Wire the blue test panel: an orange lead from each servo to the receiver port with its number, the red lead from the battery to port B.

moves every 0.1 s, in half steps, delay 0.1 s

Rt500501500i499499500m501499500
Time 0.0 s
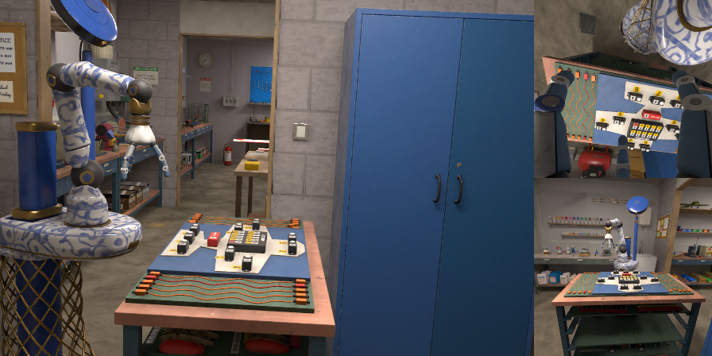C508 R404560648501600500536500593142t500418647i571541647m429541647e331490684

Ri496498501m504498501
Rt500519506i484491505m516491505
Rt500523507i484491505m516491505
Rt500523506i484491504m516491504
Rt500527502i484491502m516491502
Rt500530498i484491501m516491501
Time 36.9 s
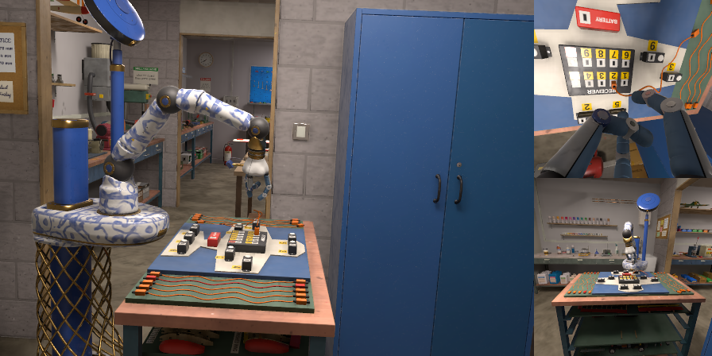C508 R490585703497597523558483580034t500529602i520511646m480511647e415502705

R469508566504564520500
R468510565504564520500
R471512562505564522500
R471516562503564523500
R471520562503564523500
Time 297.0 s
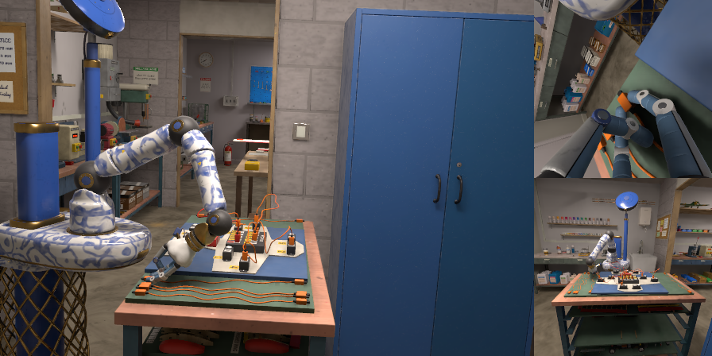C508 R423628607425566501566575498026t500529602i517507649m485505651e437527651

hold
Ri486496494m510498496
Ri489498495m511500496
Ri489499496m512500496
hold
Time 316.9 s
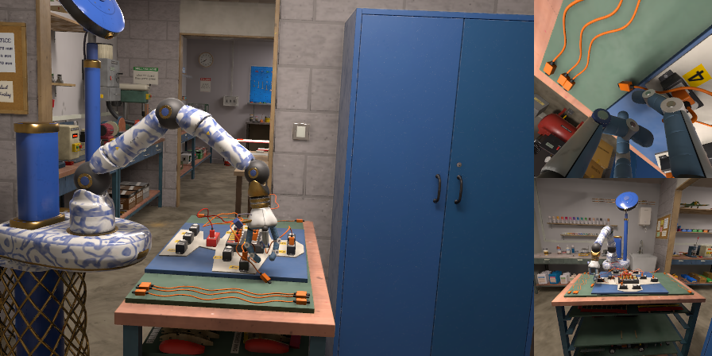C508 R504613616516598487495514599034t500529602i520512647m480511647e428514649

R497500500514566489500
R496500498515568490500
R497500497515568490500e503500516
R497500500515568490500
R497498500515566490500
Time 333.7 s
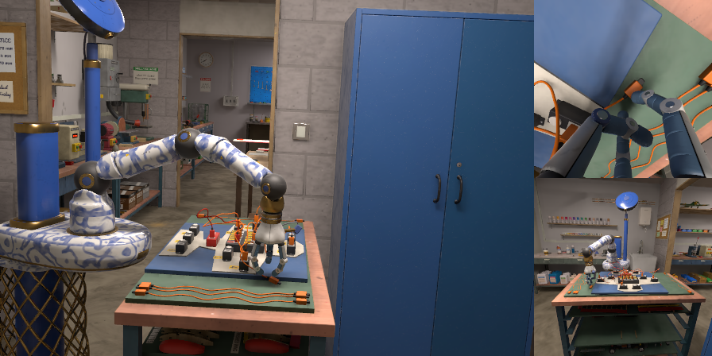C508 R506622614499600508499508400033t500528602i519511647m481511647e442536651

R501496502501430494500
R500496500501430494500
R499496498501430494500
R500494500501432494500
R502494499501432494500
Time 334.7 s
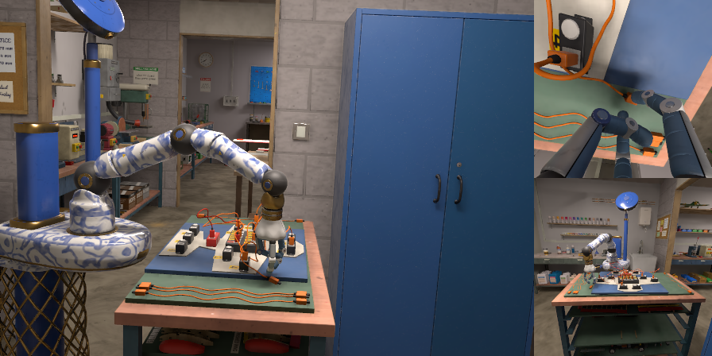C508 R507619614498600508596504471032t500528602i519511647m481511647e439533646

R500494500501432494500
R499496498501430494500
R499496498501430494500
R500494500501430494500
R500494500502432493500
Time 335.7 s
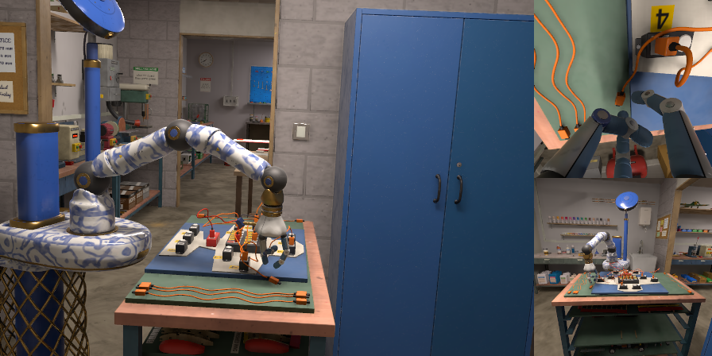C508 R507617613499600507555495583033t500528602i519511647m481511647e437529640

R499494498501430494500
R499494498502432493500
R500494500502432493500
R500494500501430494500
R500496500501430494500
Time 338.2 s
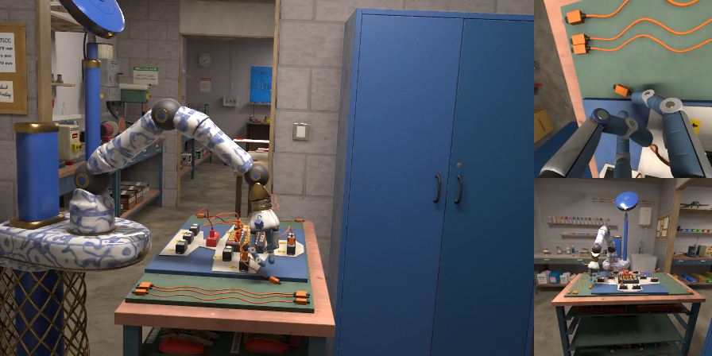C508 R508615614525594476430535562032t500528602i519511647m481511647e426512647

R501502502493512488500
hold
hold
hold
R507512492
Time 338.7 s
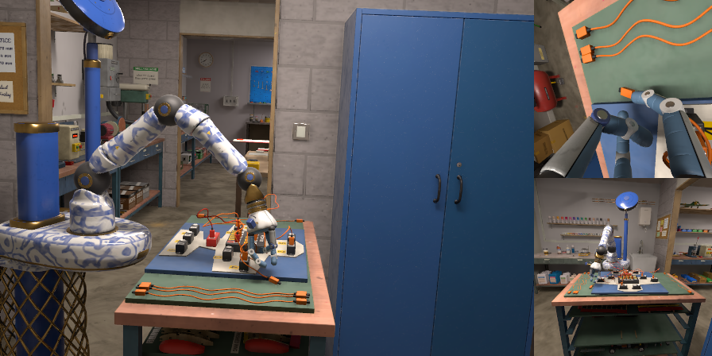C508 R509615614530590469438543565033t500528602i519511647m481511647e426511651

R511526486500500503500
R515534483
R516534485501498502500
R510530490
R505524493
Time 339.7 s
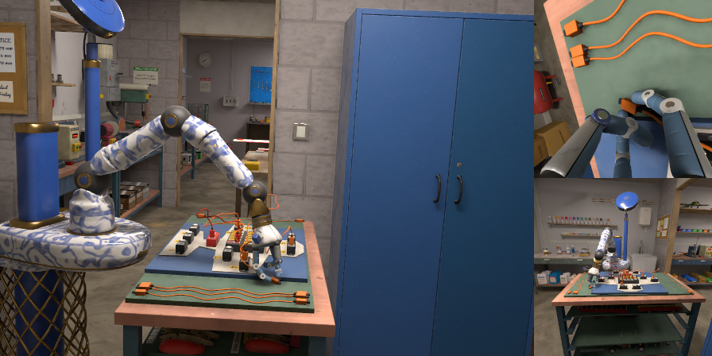C508 R512626611529591470437542565031t500528602i519511647m482509646e432520647

Rm493509502
Rm492511503
Rm492511504
Rm494511504
Rm496510503
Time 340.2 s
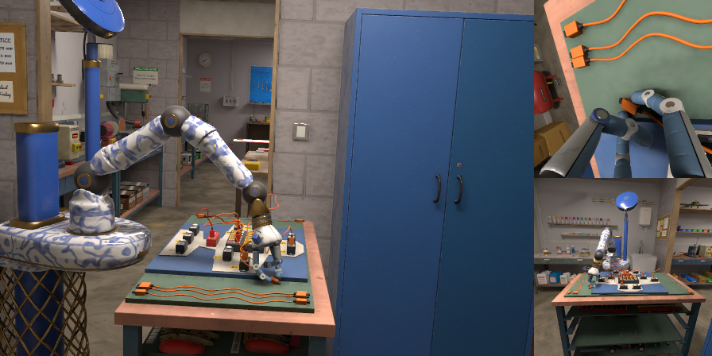C508 R512625610530591470437542565033t500528602i519511647m480511646e432520647

Rm497510503
Rm498510503
Rm498509503
hold
Rm497508502
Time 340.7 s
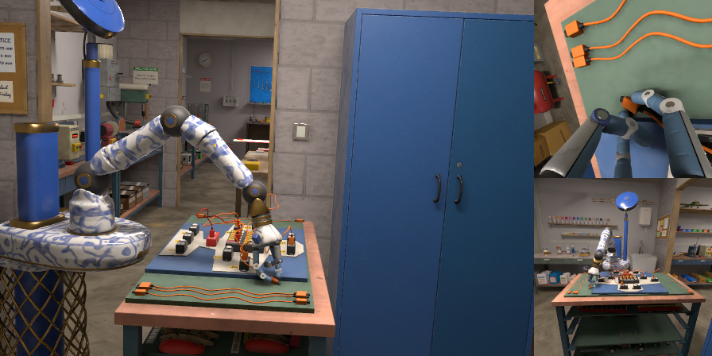C508 R513625611530591470437542565033t500528602i519511647m481512647e432519647

Rm497507501
Rm496506501
Ri493496501m496504500
Ri493496500m507496500
Ri492495499m506496501
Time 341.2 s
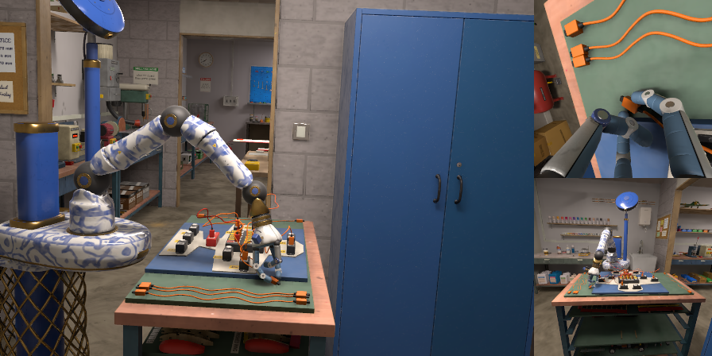C508 R512625611530591471437542565032t500528602i519511647m481512647e432519647

Ri490494497m506497501
Ri490494497m504498500
Ri490496497m505498499
Ri492499498
Ri494501498m508498499
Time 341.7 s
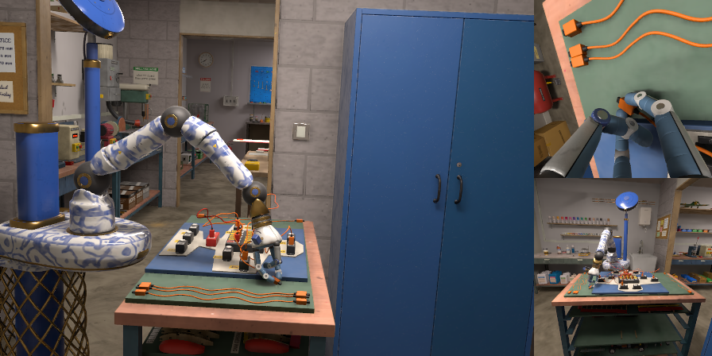C508 R512626611529591470437542565024t500528602i512504647m482507648e432520647

Rm508498499
Rm508497499
hold
hold
hold
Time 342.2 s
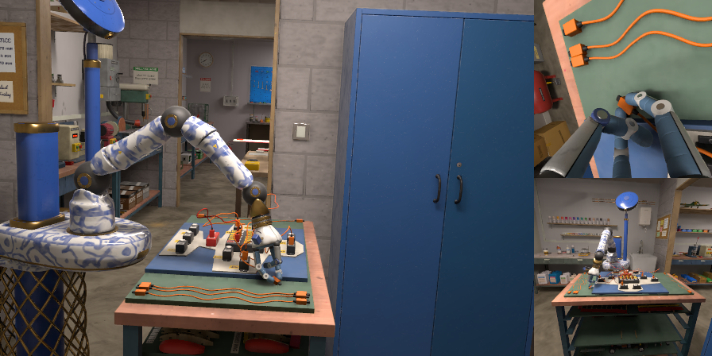C508 R512626611529591470437542565023t500528602i512506648m483505650e432520647

hold
Ri488495494m515497493
Ri487495494m516497493
hold
Rm514499495
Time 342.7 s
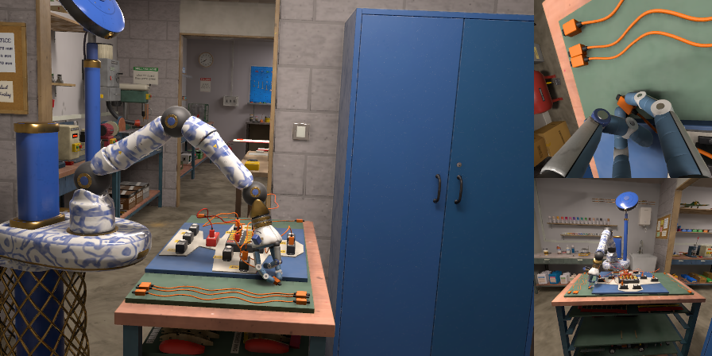C508 R512626611529591470437542565022t500528602i513504648m485504649e432520647

Ri487498495
hold
hold
hold
hold
Ri486496493m515496493
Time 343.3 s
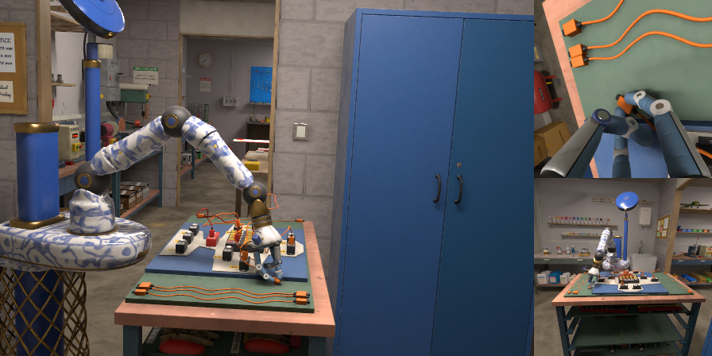C508 R512626611529591470437542565022t500528602i513504648m485504649e432520647

Ri485495493m516496493
hold
Ri486496493m516498493
hold
hold
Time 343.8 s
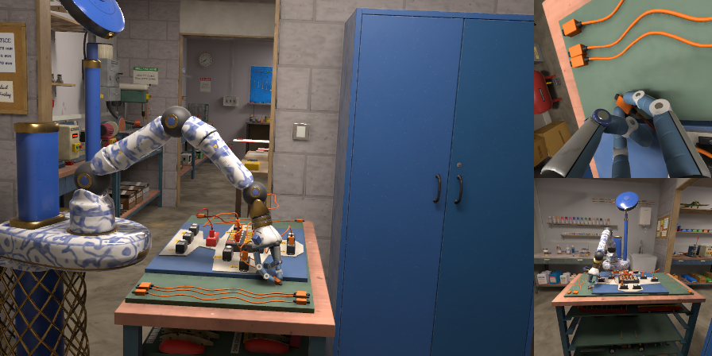C508 R512626611529591470437542565021t500528602i512502647m485502648e432520647

Rt500500499i486498493
hold
hold
hold
R500496500
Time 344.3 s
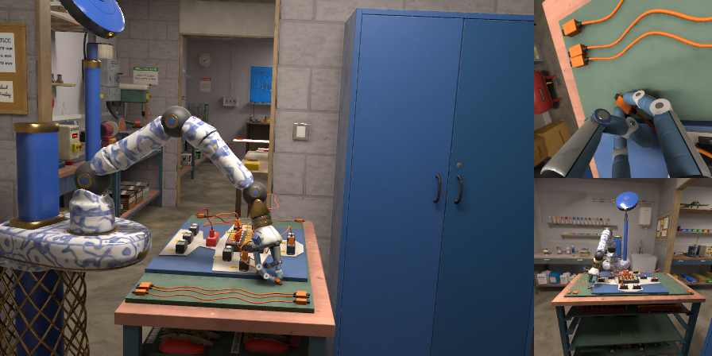C508 R512626611529591470437542565021t500528601i512502647m485502648e432520647

R500488500
R500474500
R500460500500502500500
R497442503502510499500
R495428507502518496500
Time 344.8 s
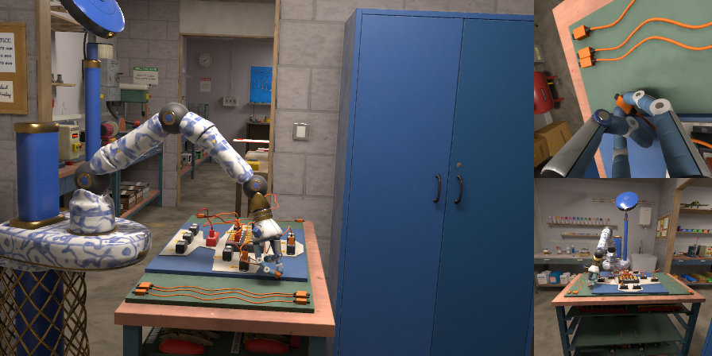C508 R512618611529591469439542567022t500528601i512502647m485502648e429516647

R490420516505530493500
R486418524507540489500
R478420533509550485500
R471426544509558482500
R464434555509564480500
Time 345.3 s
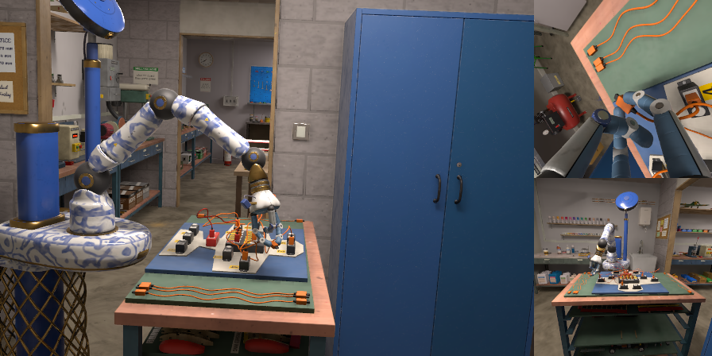C508 R508599617527590466469542585021t500528601i513502647m485502648e422507654

R459444561509566480500
R456454566508566478500
R454462571508566478500
R451472576507566477500e457482561
R448480576505566475500
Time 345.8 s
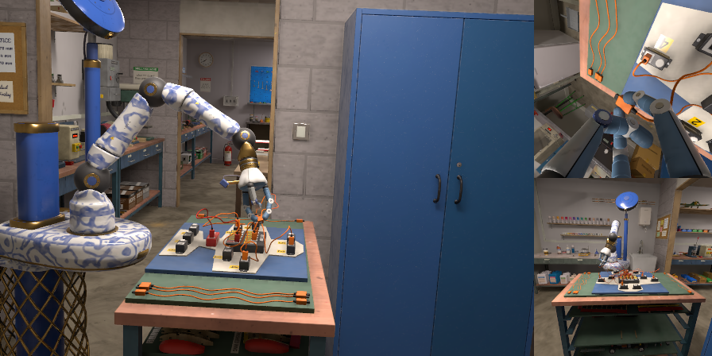C508 R497586634524588458530534589021t500528601i513502647m485502648e410498669

R446486580506566472500
R446492580506566472500
R446498580506564472500
R447500581505564471500
R447500581505564468500
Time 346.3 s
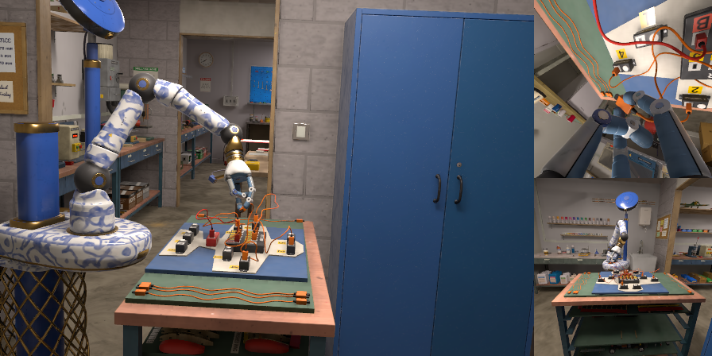C508 R483583655520585451581514556021t500528601i512502647m485502648e399495682

R448502578505562468500
R448502578504562466500e466508550
R446502580502562465500
R446502582502560465500
R446504580502560465500
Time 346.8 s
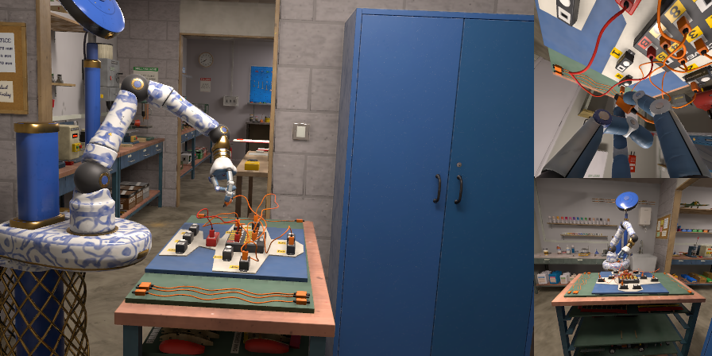C508 R469583676516581444598483504021t500528601i513502647m485502648e389496694

R449502577501560463500
R449504580501560460500
R448504578500558459500
R448504578500558459500
R448508578500556459500
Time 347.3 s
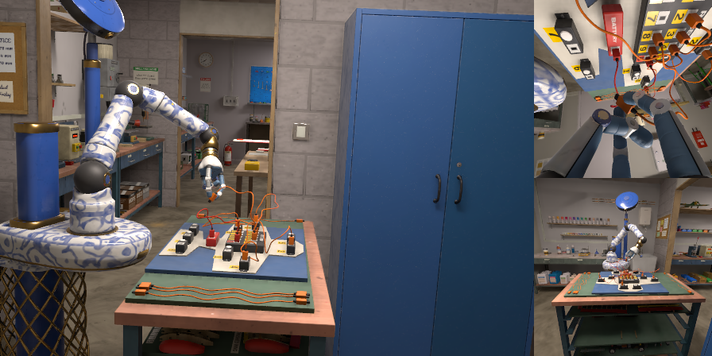C508 R454584699512576436570448451021t500528601i512502647m485502648e378503710

R451514576499556457500
R453526569498556456500e466556563
R458540562498554456500e477556557
R465552552497550458500e499546540
R471562541499546460500e509544534
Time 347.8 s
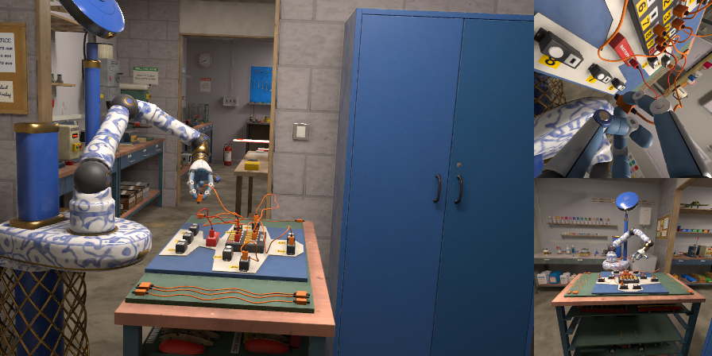C508 R443591716509571430520430432021t500528601i512502647m485502648e372513722

R481568531499538467500e505548535
R485566523499528473500e505546532
R490556513499518483500
R495546507500512490500
R498532501
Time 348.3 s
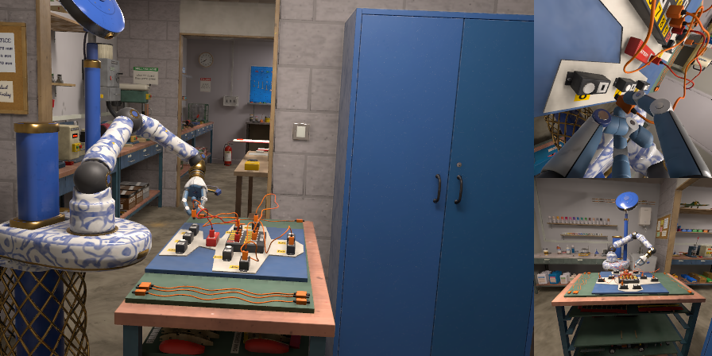C508 R438608723506568427483428432021t500528601i512502647m485502648e373527732

R500520500
R499510498
hold
R500500500
hold
hold
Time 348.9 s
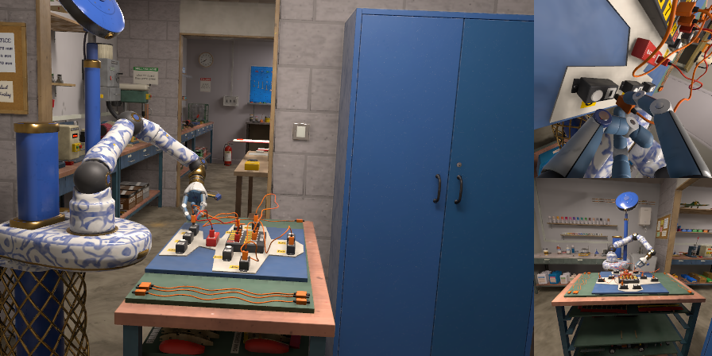C508 R438611723506568427482429432021t500528601i512502647m485502648e374528732

hold
R501502502497502503500
R500506503495504507500
R501508504493506508500
R501508502492506506500
R501508502
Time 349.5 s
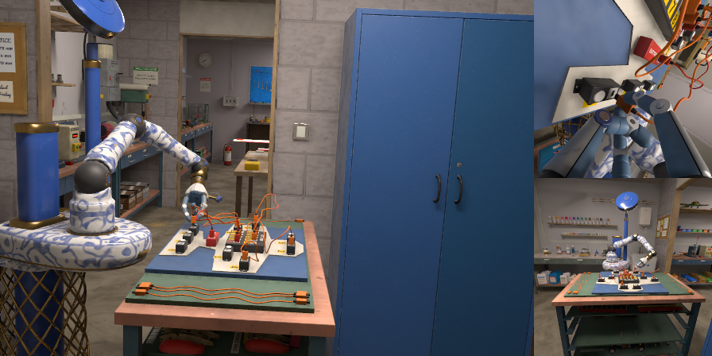C508 R438612723502566425483426435021t500528601i512502647m485502648e376531733

R501510502
R500512500
R502514499
R500516500
R500520500
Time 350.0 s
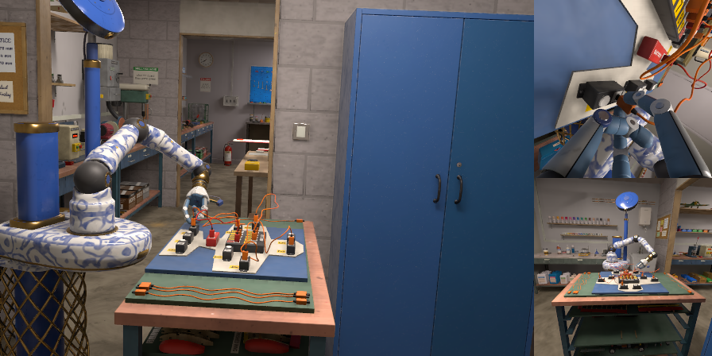C508 R438615724500564423483424437022t500528601i513503647m485503648e378535735

R500522500
R500520500
hold
hold
R502502496
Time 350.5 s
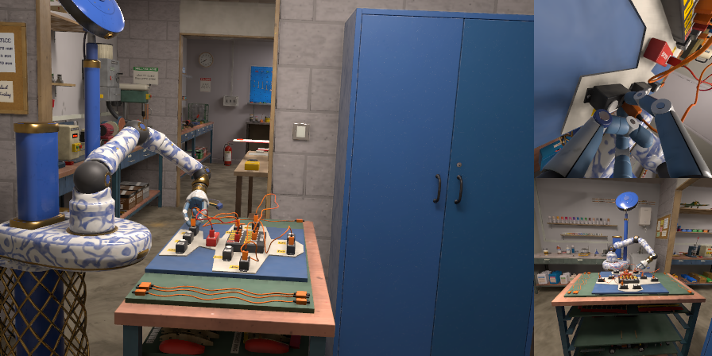C508 R438618724500564423483424437022t500528601i513504647m486507649e379537736

R502496496
hold
hold
R500500500
hold
Rt500500501i505503500m496503500
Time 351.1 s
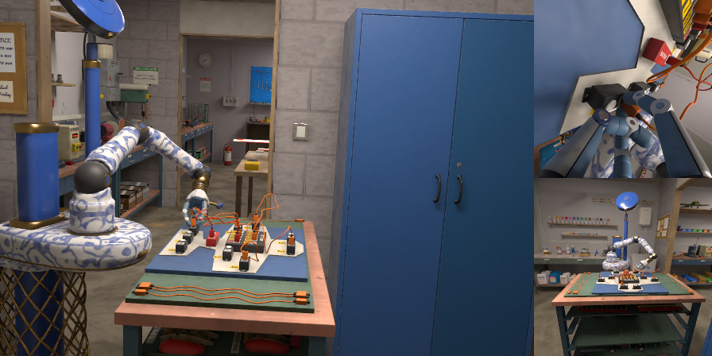C508 R438617724500564423483424437022t500528601i513502647m485505648e379536735

Ri506504499m493504499
Ri506504499
Rt500500498i507504499m493504500
Ri505505501m498503500
Ri502505501m501502500
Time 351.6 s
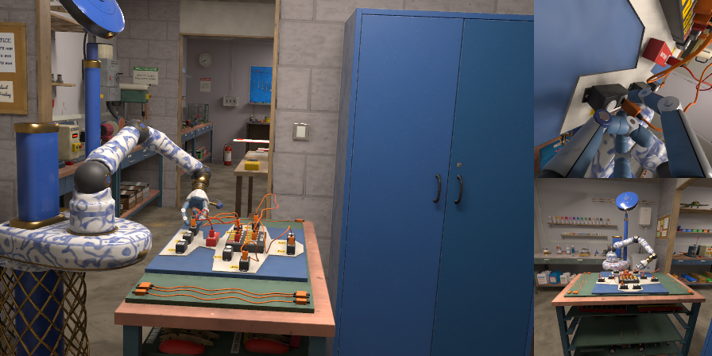C508 R438617724500564423483424437034t500528600i520507646m478510648e379536735

hold
Ri499502500m502500499
Rt500500501i499501500m501500499
hold
Rt500500502
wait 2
R500490500
R500480500
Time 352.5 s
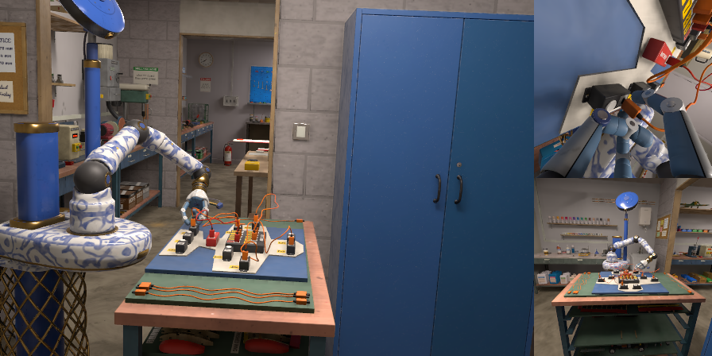C508 R438617724500564423483424437033t500528602i520511646m480511647e379536735

R499474496
R498474491
R497476490
R497480493
R498490494
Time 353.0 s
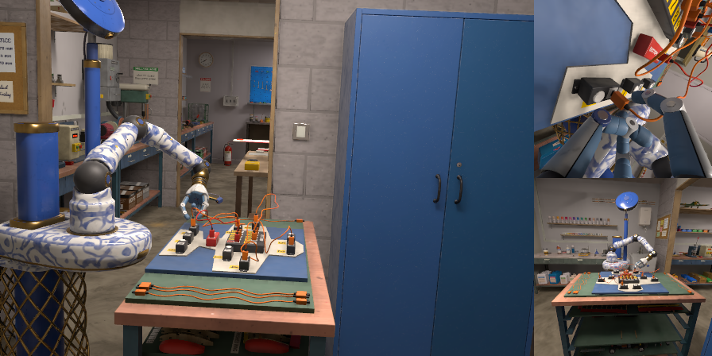C508 R438611723500564423483425437033t500528602i520511646m480511647e377531733

hold
hold
hold
Ri491495499m509495498
Ri486492493m514492493
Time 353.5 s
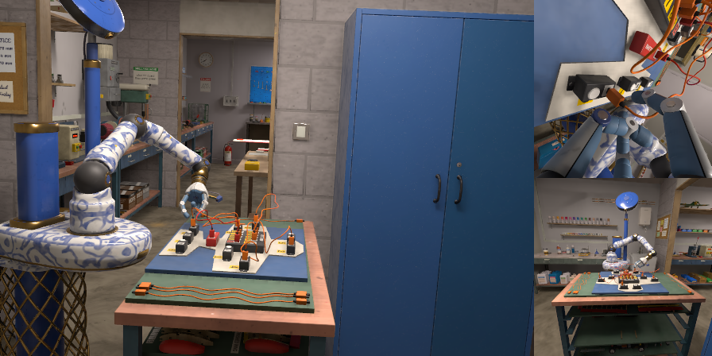C508 R438610722500564423483424437033t500528602i520511646m480511647e377531733

Ri486492493m514492493
Ri487493492m513493492
Ri487493491m513493491
Ri487495491m513495491
R500500500
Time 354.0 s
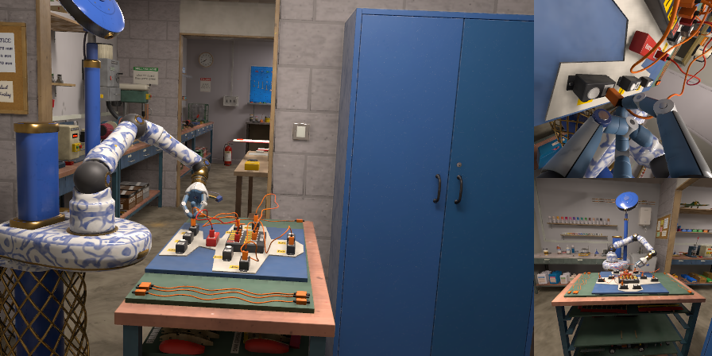C508 R437610722500564423483424437014t500528602i508502641m492502641e377531733

hold
Rm512498493
hold
hold
R502502496
R503506495
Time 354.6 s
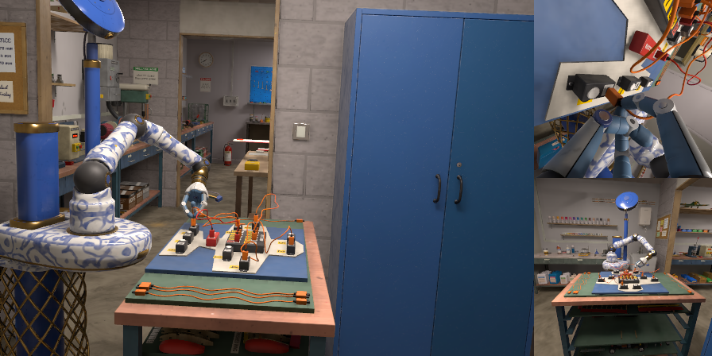C508 R437610722500564423483424437013t500528602i508502640m492502640e377531733

R503510495
R502514496t500500497
R502514499t500500498
Ri488494492m511495493
R502506499
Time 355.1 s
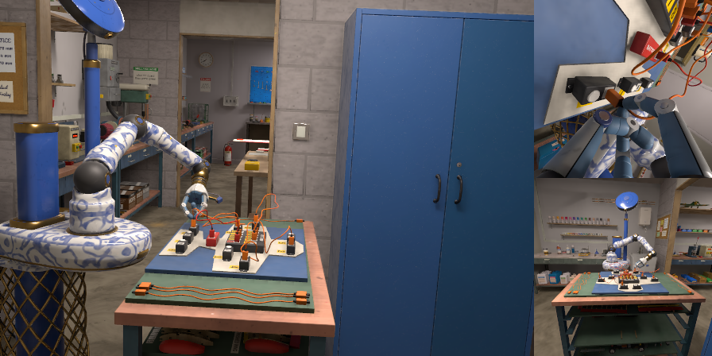C508 R438612721500564423483424437014t500528600i508504640m493504640e377531733

Rt500500501
Rt500500502i504503500m494504502
Ri506504499m494504499
Ri506505499m494504499
Rt500500498i506504499m494504499
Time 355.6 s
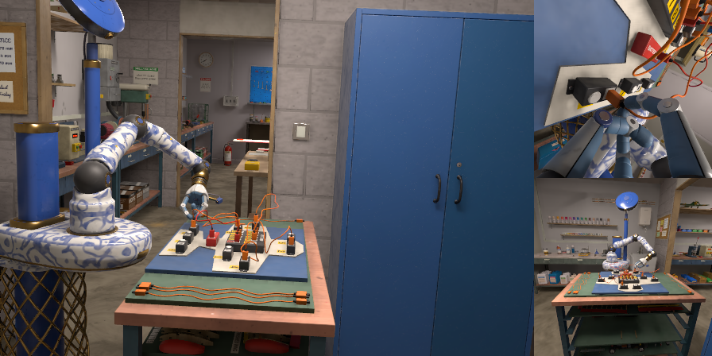C508 R438612721500564423484424437020t500528602i512505639m489506639e377532733

Rt500499497i510506504m489506504
Ri505503505m494503505
Ri501501503m499501503
Ri498500503m501499503
Rt500500501i500500503m500500503
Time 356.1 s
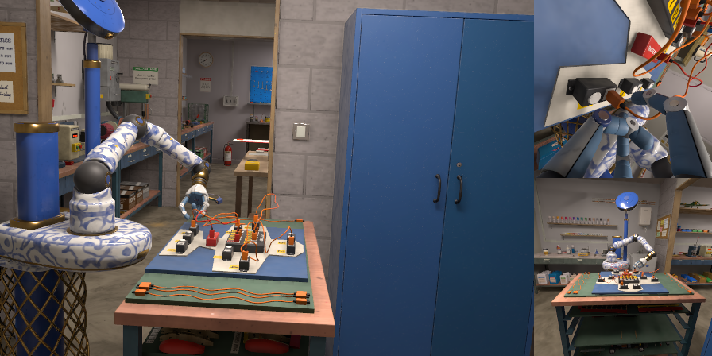C508 R438612721500564423483424437030t500527599i518510643m482510643e377532733

Rt500501502i501501503
Ri501501502m499501502
Rt500501502
Rt500500502
hold
R500496503t500500501
R501490507
R500478516503500500500
R500464523508500501500
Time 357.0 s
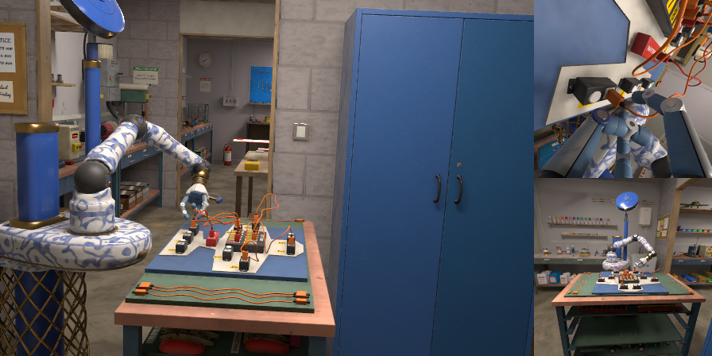C508 R438611722500564423484424437034t500528603i520512646m480512646e377531733

R499446534520500499500
R500432544530500499500
R501422546540502499500
R505420537547502498500
R513430513546504494500
